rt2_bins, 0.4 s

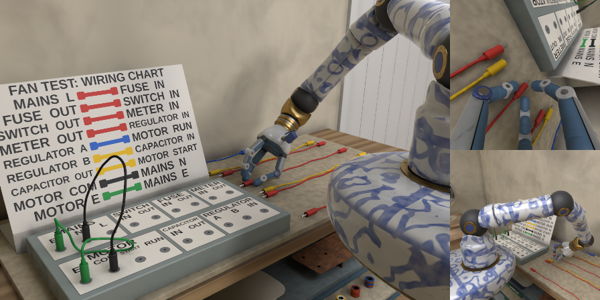R 540 -18 35, -1 75 -66, 87 33 37, 26, tips 0 -21 146, 18 10 146, -18 10 147. Base. Camera -195 664 461, 73 -60 -34, -63 -77 0

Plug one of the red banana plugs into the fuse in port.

0 128 129 123 128 128 128 227 128 130 128 127 128 128 130 126 128 128 128 128
